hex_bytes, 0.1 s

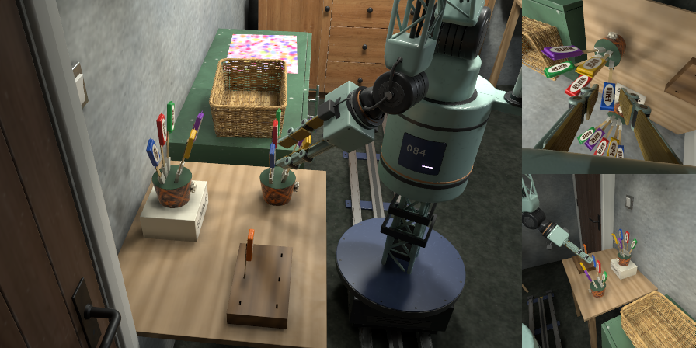R 70 687 995, -61 70 37, -9 40 -91, 48. Base. Camera 1687, 0 61 80, 100 -1 0

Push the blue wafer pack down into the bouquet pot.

7907B275A800800800BA5800800800
